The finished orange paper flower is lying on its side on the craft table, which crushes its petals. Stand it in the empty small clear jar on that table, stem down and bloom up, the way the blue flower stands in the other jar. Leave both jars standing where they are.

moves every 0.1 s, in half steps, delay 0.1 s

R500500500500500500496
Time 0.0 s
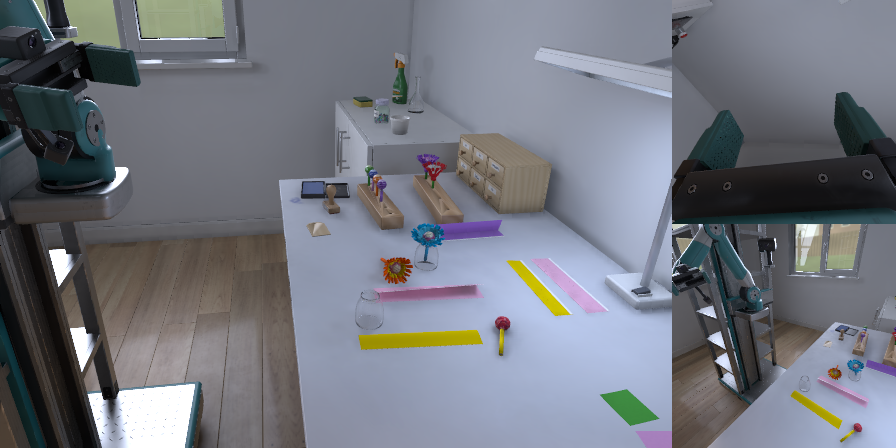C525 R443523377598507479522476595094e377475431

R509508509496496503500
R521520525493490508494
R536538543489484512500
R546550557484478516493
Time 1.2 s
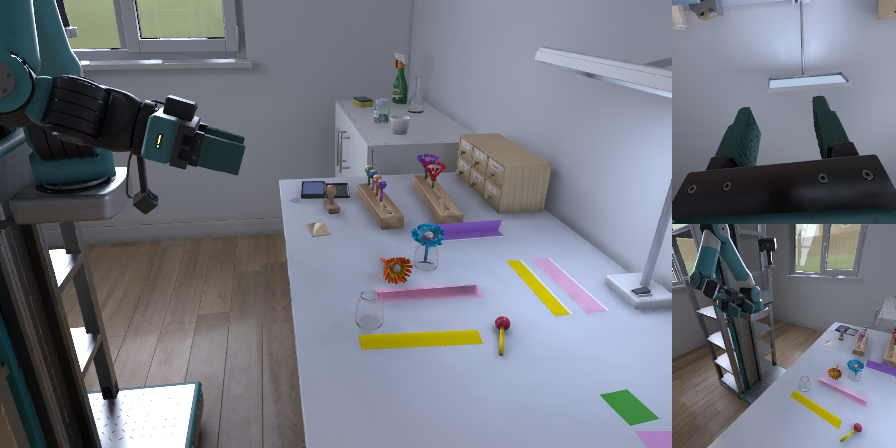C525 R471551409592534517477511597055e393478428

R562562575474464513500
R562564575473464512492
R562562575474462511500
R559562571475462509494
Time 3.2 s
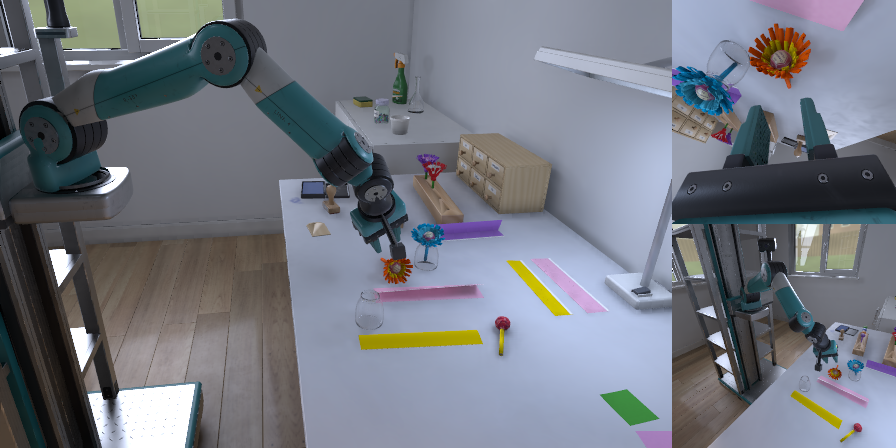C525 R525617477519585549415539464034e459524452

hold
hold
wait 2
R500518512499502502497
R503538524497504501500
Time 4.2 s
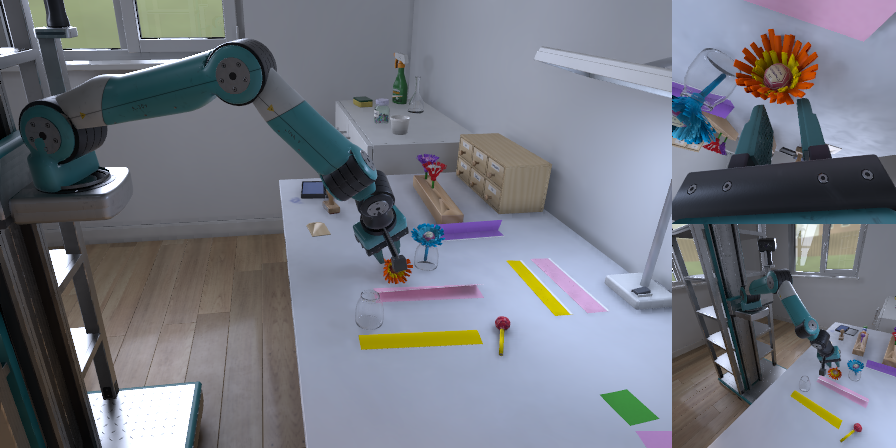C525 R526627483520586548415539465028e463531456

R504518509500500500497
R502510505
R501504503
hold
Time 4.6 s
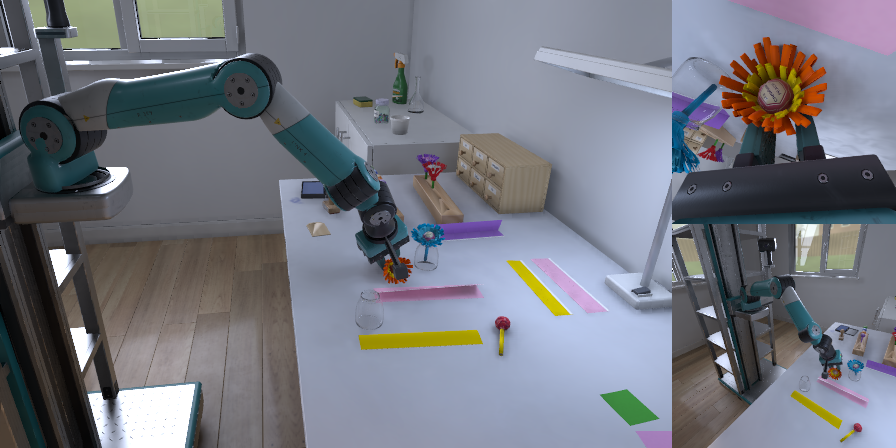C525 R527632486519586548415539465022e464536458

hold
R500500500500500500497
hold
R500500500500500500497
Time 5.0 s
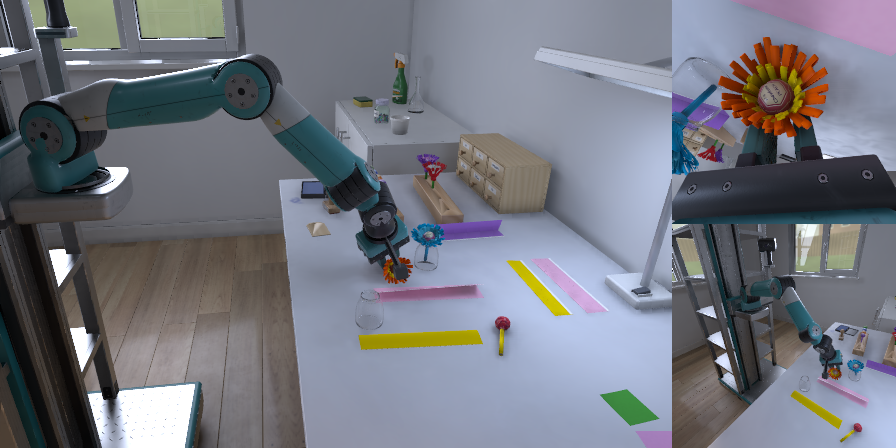C525 R527632486519586548415539465019e464536458

hold
R500500500500500500497
hold
hold
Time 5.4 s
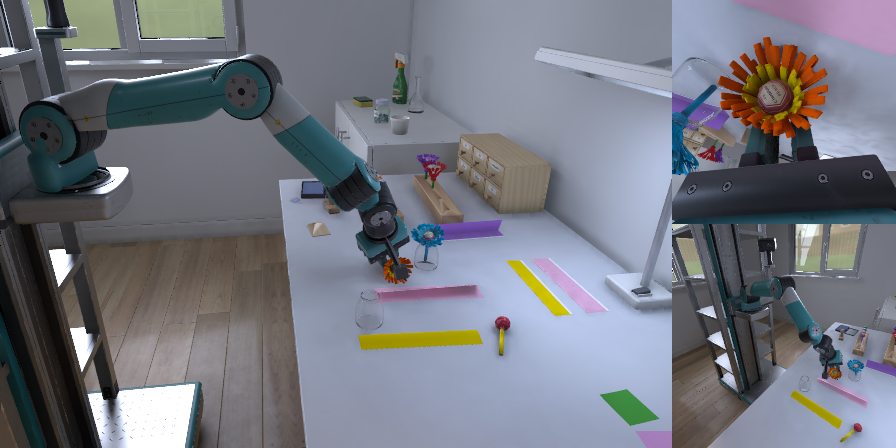C525 R527632486519586548415539465015e464536458

hold
R497488494
R494474485498500499500
R490452465488494493500
R484438446475488488500
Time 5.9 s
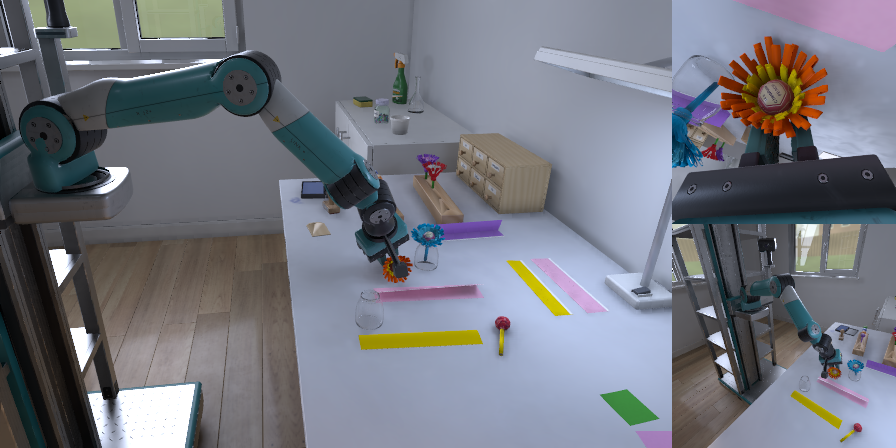C525 R527630485520586547415539465015e463533457

R479428427463482484500
R479434418458480481500
R479440413454478479500
R480448411452478480500
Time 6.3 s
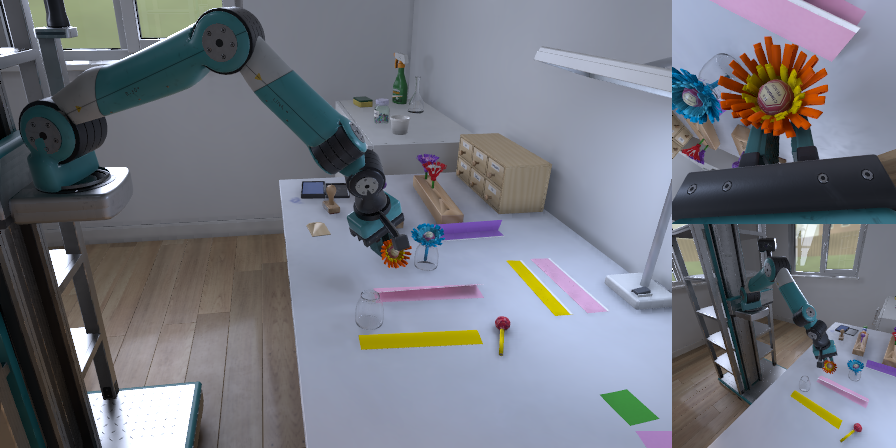C525 R523615469526593527425537445015e454512457

R481458414452478480500
R484464413452478480500
R485472416453478478500
R486482422453478478500
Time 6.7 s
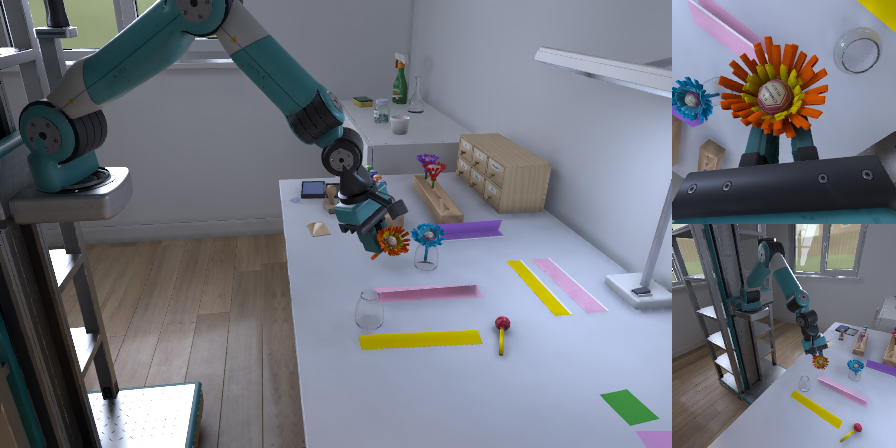C525 R519607452537593501440525424015e448502458

R488492430454478479500
R492502441457480483500
R495512459465484485500
R497520476475488488500
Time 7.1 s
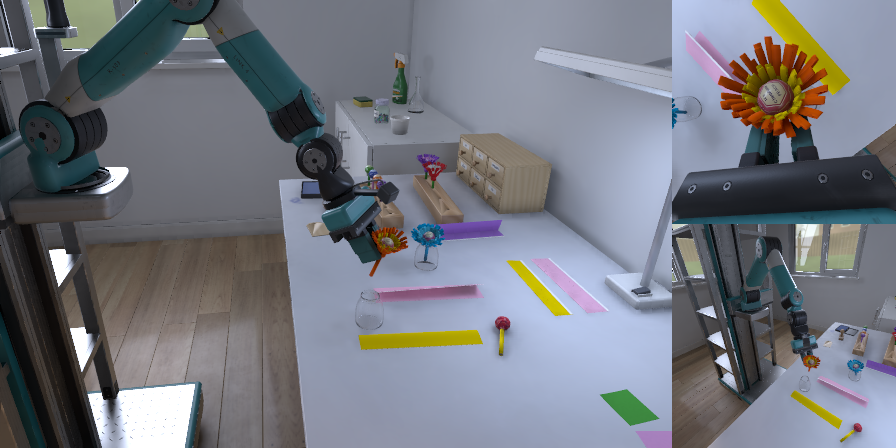C525 R517606439549585482453508412015e447500457

R500516488
R500506496495498497500
R500500500498500499500
hold
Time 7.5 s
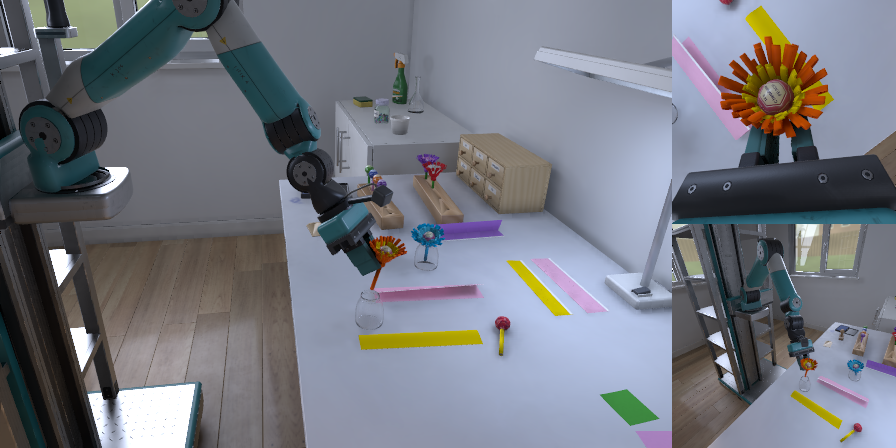C525 R517608436555579475459500409015e449503458

R499502502
R495512504500502500500
R492524507
R486536508502502501500
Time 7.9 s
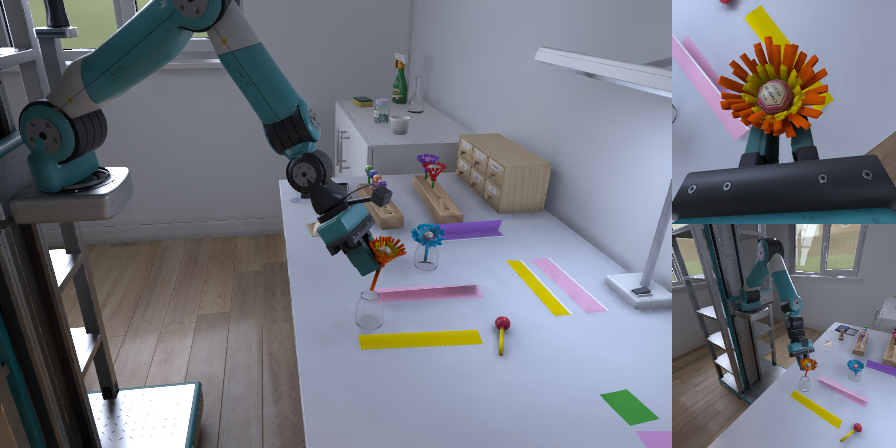C525 R516610437555580475458500409015e450504458

R485542506
R485540506
R488536505
R491524504
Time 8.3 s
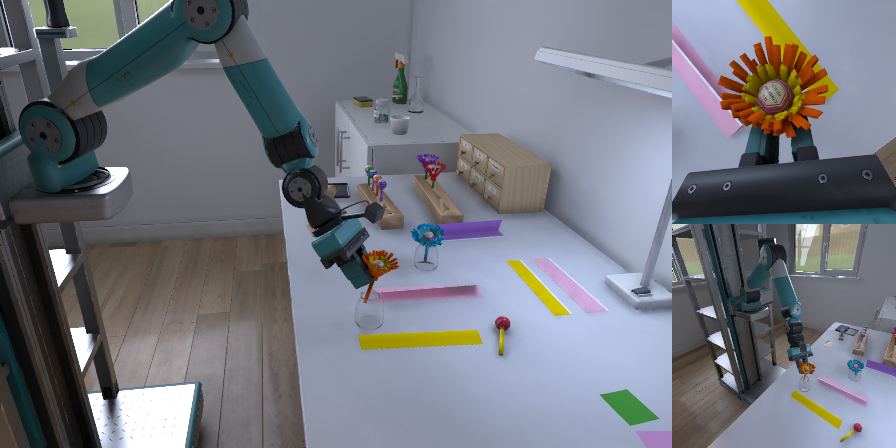C525 R513618438554580475458500409015e453509458

R494518503
R497508501
hold
hold
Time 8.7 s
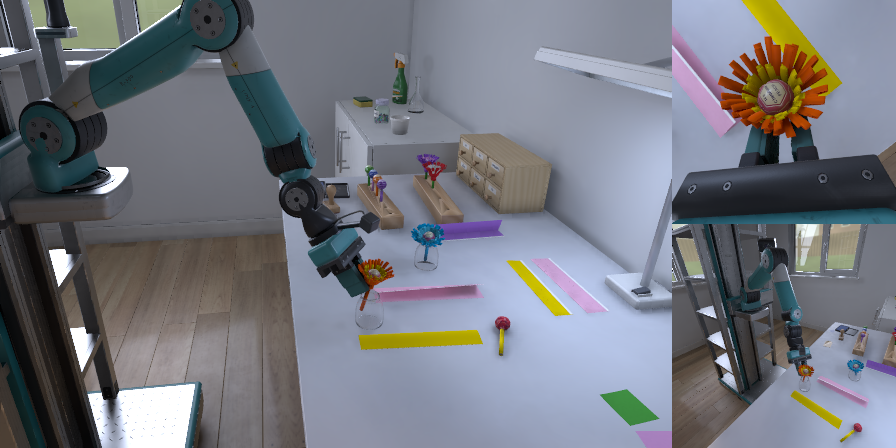C525 R512621438555580475458500409015e454510459

hold
R500500500500500500540
R500500500500500500540
R500500500500500500533
hold
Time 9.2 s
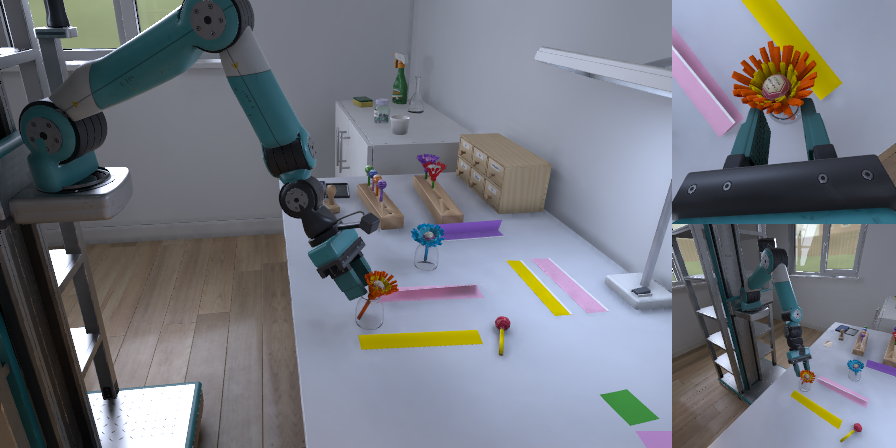C525 R512621438555580475458500409054e454510458

hold
hold
R494494503
R482486508
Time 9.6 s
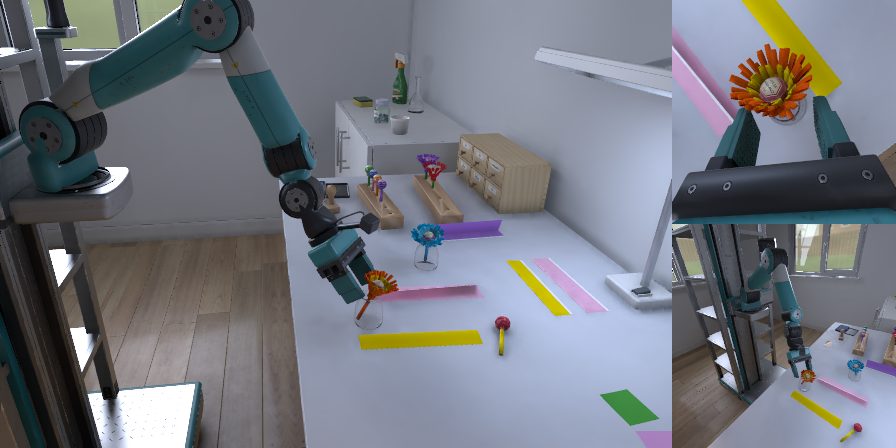C525 R512621438555580475458500409056e454510458

R466470516500500500506
R453454522
R443444528500500500533
R439440528
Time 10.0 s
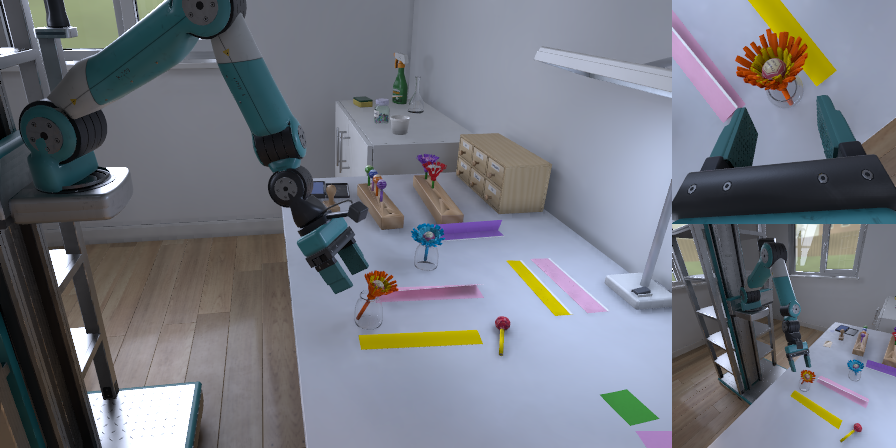C525 R505614442555580475458501409072e447501462

R443442525
R452450521
R467468514
R484484509
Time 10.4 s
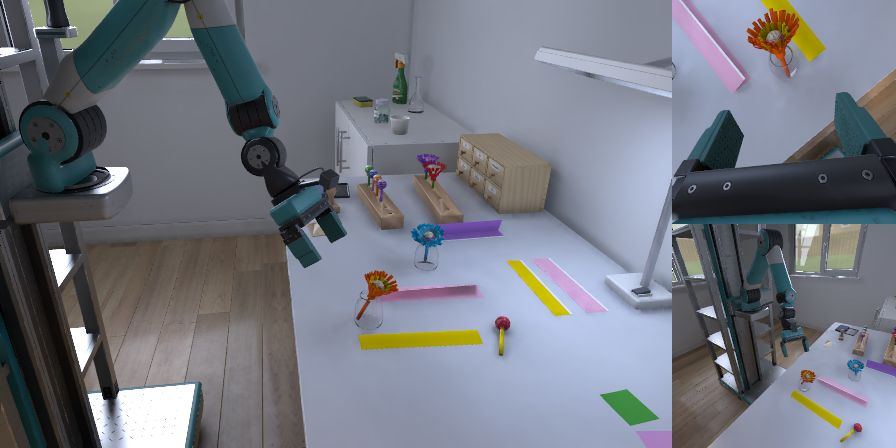C525 R494603447555580475458501409094e438490465

R496496503
hold
hold
hold
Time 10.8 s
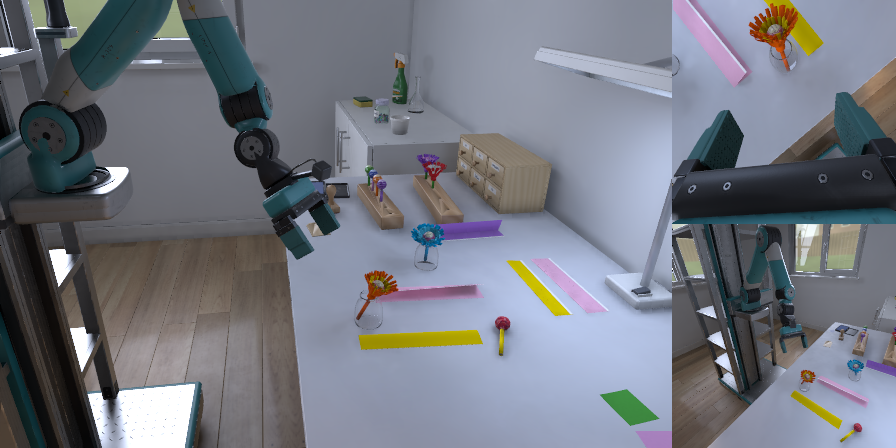C525 R493602448554580475458500409094e437490466

hold
hold
hold
hold
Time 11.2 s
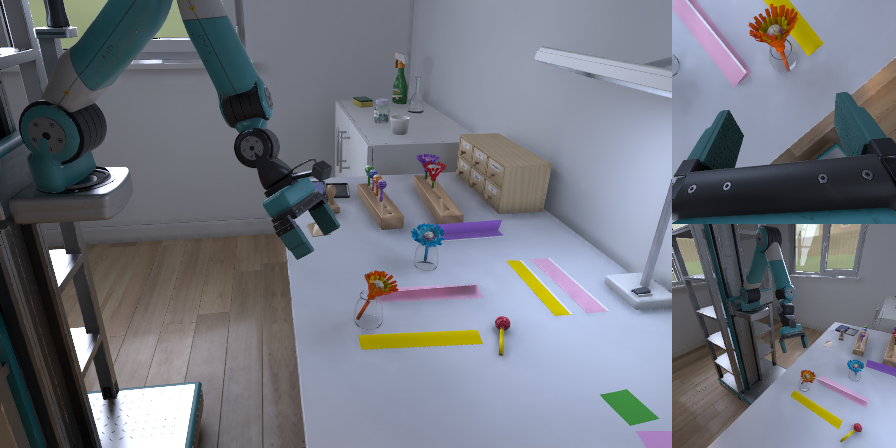C525 R493602447554580475458500409094e437490466

hold
hold
hold
hold
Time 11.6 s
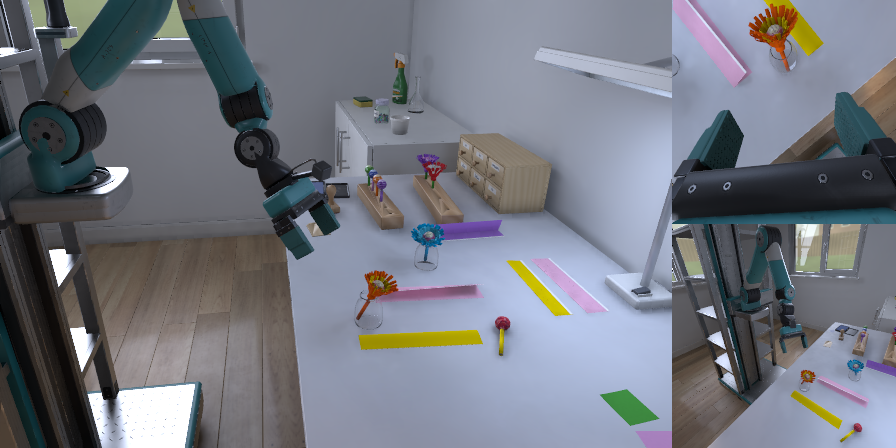C525 R493602447554580475458500409094e437490466

done
